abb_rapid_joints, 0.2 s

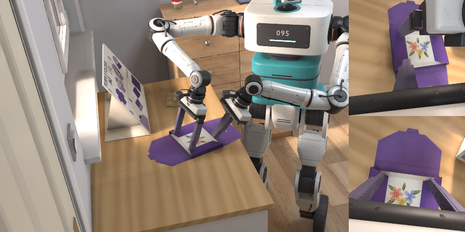R joints 104 54 -121 115 -112 74 108, 471 -315 26, 27 -24 -93, -67 -74 0, 119. L joints 58 0 -67 88 -125 74 37, 441 -193 49, 15 -54 -83, -64 -69 34, 0. Torso joints 355. Base. Camera 1782 284 1064, -76 -36 -54, -37 92 -10
T_ROB_R: MoveAbsJ [103.7,54.1,-121.2,115.0,-112.5,74.0,107.6], vmax, fine, tool0;
T_ROB_R: g_MoveTo 119.2;
T_ROB_L: MoveAbsJ [57.7,-0.2,-67.2,87.7,-125.4,73.6,37.5], vmax, fine, tool0;
T_ROB_L: g_MoveTo 0.0;
Set_torso [355.3];
Set_base [0.0,0.0,0.0];

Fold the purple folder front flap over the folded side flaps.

T_ROB_R: MoveAbsJ [102.7,54.6,-121.7,114.7,-113.0,72.2,107.7], vmax, fine, tool0;
T_ROB_R: g_MoveTo 119.6;
T_ROB_L: MoveAbsJ [60.1,0.2,-66.5,88.3,-117.1,82.7,36.2], vmax, fine, tool0;
Set_base [0.1,0.1,0.0];
